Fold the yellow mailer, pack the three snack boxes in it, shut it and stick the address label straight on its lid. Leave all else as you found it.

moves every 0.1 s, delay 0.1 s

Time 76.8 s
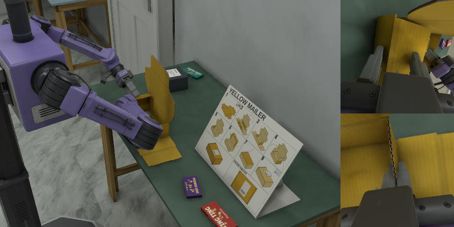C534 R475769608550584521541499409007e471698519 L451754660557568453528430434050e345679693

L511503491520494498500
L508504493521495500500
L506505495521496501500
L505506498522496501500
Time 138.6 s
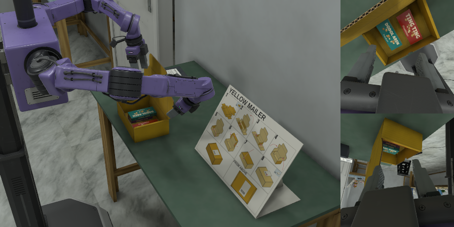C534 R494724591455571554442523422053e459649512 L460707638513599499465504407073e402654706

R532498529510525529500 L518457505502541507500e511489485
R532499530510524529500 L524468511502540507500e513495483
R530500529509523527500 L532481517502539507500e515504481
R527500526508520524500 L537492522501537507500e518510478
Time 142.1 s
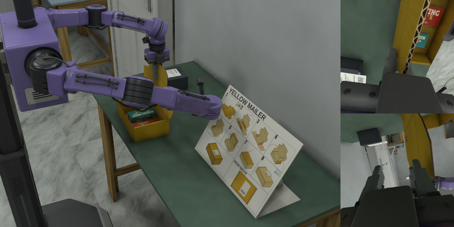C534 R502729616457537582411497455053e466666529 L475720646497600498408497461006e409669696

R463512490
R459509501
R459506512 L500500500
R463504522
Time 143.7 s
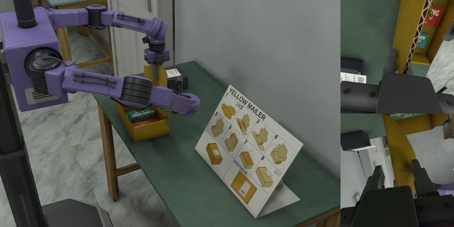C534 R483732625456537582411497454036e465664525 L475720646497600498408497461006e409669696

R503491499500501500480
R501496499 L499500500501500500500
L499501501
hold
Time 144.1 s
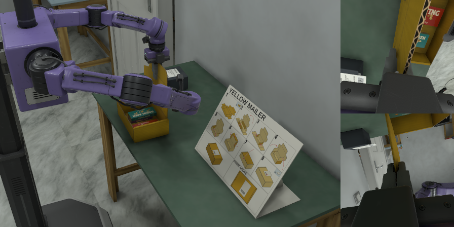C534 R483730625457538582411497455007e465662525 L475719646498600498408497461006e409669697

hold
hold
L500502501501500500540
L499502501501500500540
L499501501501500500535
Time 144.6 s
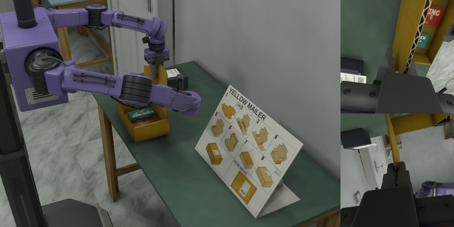C534 R484730625457538582411497455007e465662525 L475720646498600498408497461033e409669697

hold
hold
L500500500
L499500503
L493497516497500499500
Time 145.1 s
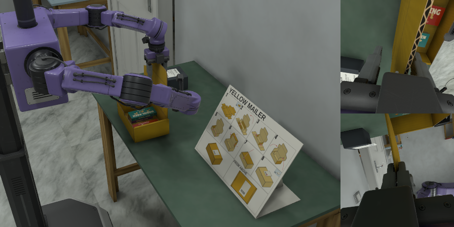C534 R484730625457538582411497455007e465662525 L475720646498600499408497461053e409669697

L486495531493500497500e474507532
L481494544489499495500e460512544
L477496551486499494500e450516548
L477499553483499493500e444517546
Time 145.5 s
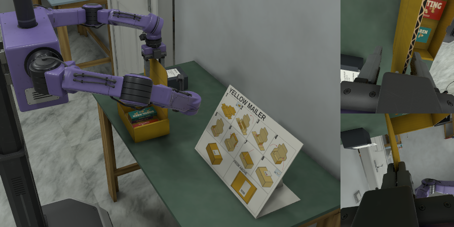C534 R484730625457538582411497455007e465662525 L471718657502599490408498461053e399672707

L477503551481500492500e441518541
L478509544480500491500e440520534
L480516535480500490500e442522526
L483526522480499489500
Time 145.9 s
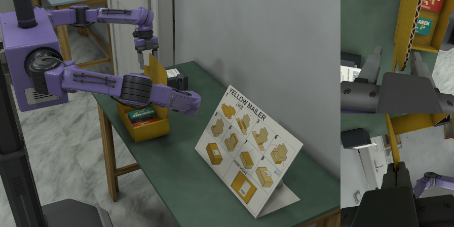C534 R484730625457538582411497455007e465662525 L465720670509596472408497461053e386676717

L484533512481499489500
L480531508486499492500
L473524508492500495500
L467516504
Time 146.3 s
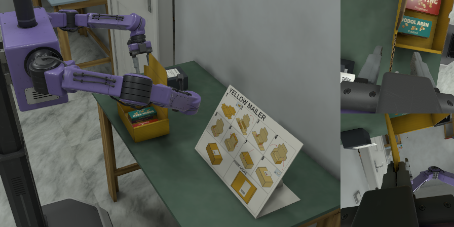C534 R484730625457538582411497455007e465662525 L460729674519587455408500461053e370683722

L464511497e466499508
L469507485
R500499499501500499500 L477504474
R497498498504502493500 L485502465
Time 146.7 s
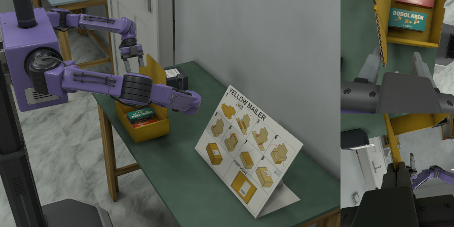C534 R483730625455538581412497452007e465662525 L450732673520586454408501460054e360683725

R491499496508503486500 L490502460
R485500495510503481500e490504468 L485507463
R481502493511502478500 L479513471
R479503493511501476500 L476517480
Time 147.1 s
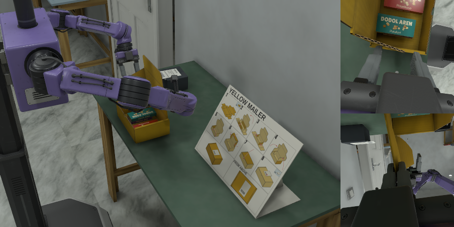C534 R481730623461538584412512454007e464661521 L446733663520587454408500460053e359683725

R479504493511501475500 L478517487
R480507493511500475500 L482517491e488504499
R481509492511500475500 L485517492e489506498
R482511492510500475500 L488518494
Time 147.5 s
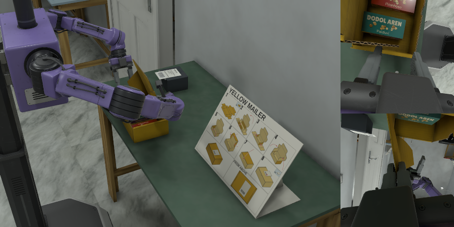C534 R475731621471537589418538458007e460664511 L439738659520587454408500461053e356684725

R482512493510500475500 L489519494
R482513494510500475500 L490520496
R484514494510499476500 L490517499
R488511496507499482500 L489501511501500500500
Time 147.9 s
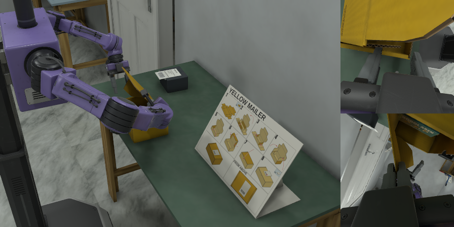C534 R469735619481533592431562463007e455670503 L436744657520586454408500461053e353686724

L489480524502500500500
L496460529505499500500
L505447527508499500500e498476508
L514441520511499500500e512484505
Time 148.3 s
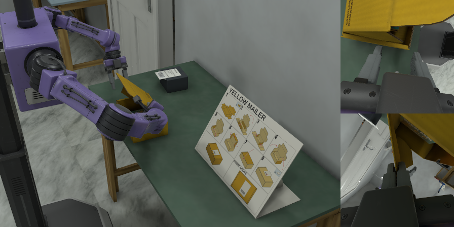C534 R467737618484531594439571466007e451674500 L434739663520588456408501460053e349681726

L519438513513499501500e525489502
L524440504517499501500
L526443494520498501500
L528452483523498500500
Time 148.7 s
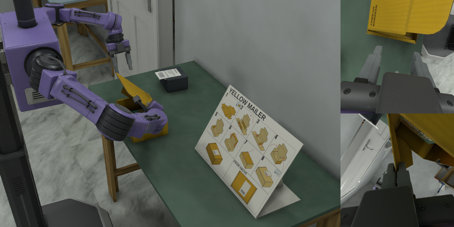C534 R467737618484531594439571466007e451674500 L439721667520593469409506460053e354677727

L529462473524498500500
L529480462522498500500e578488474
L528497453520498500500e577493465
L527511447517498500500e573496458
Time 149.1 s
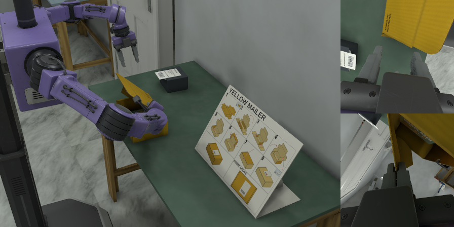C534 R467737618484531594439571466007e451674500 L448710659520598492409515461053e376673723

L525517447515498500500e565497455
L518514460511499499500
L510509476
hold
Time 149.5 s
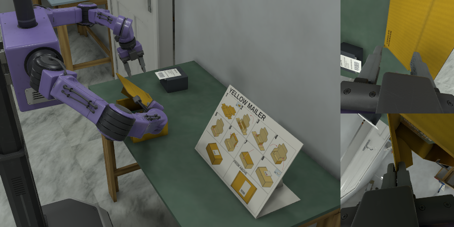C534 R467737618484531594439571466007e452674500 L455714644520598508410521462053e396672710

hold
hold
hold
L491504490
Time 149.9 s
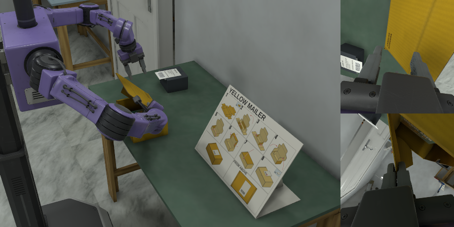C534 R467737618484531594439571466007e451674500 L455715643520598509410522462053e399671708

L482510483
L476519480e502509495
L475528483e498516497
L480536488e495523498
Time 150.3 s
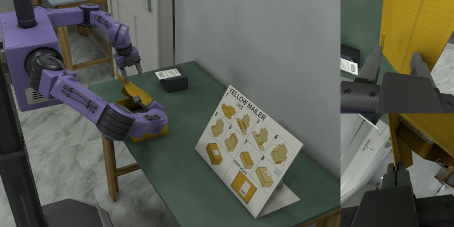C534 R467737618484531594439571466007e451674500 L451718639521597509410522462053e399672707

L486541492e493526498
L499542499e493526497
R500498500501501501500 L510541504e493526496
R498501499503501498500 L512535505502500496500
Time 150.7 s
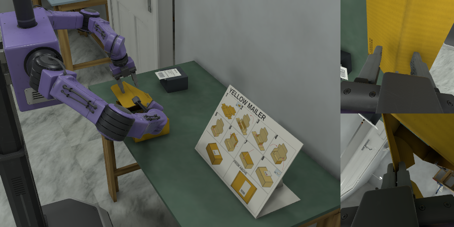C534 R467738618484531594441573466007e451675500 L447728637520598508410522462053e398678707

R495504498505501493500 L508531504504499491500
R493508497506500489500 L500526501506500486500
R489511496507499486500 L495523500507500483500
R489513496508498483500 L493520499508500481500e492517498
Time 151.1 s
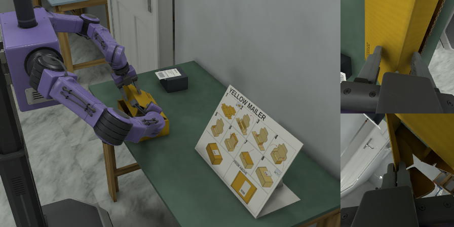C534 R467739617488528595446578470007e450677499 L449737637528595512412530463053e396684706

R489514497508499482500 L493520498508500481500e493518496
R490514497508498482500 L494519498508499482500e494518495
R492514497507498483500 L494518498507500483500e495516494
R493513497506498486500 L488513495505500488500e496514494
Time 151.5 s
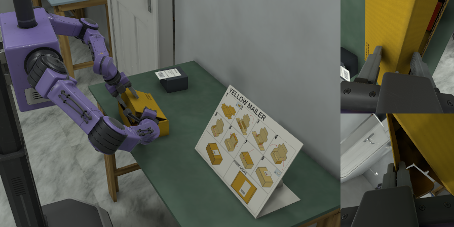C534 R464743616493522597461589477007e445683497 L447743637545587519420549466053e394689705

R494511498505499489500 L483509493503500492500e496512495
R495508498503499492500 L484504493
L489502495
hold
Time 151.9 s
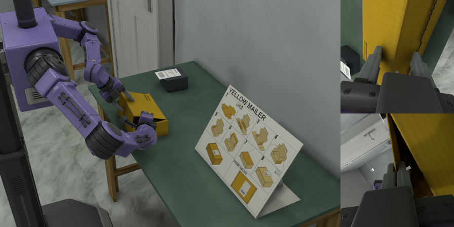C534 R462746616494518598472594481007e443688497 L443746635552582522424557468053e393693704

R500502499500500499500
hold
hold
R501496500500500500523
R502492501
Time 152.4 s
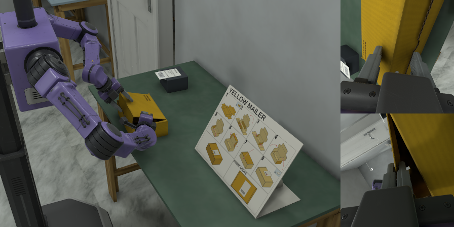C534 R462746616494518598473594481012e442688497 L442746634553582522425557468053e393693703

R503491501
R503493500
R506496490
R510498478
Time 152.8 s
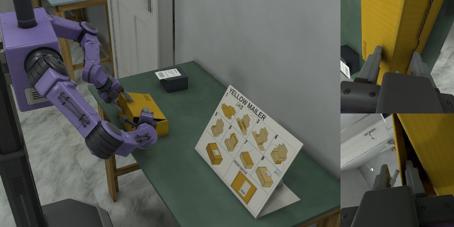C534 R463744616494518598473594481030e443687496 L442746634553582522425557468053e393693703

R514498468
R516497463 L499502500
R518494464 L499510500
R519491465 L499519500
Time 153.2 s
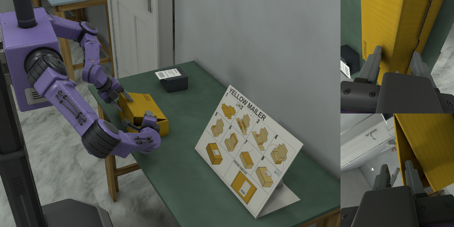C534 R467743607495518598473594481030e441684493 L442746634553582522425557468053e393693703

R520488466 L499526500500500501500
R519486468 L499529500e497509496
R514489477 L499526500
L499522500
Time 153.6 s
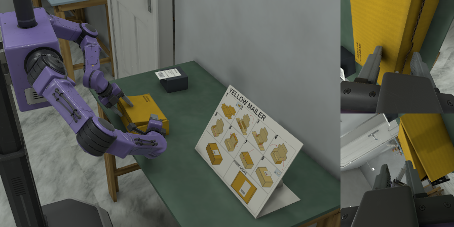C534 R473740597495518598473594481030e439678489 L442753634552582522424557468053e392694703

L500515500
R501499499
hold
hold
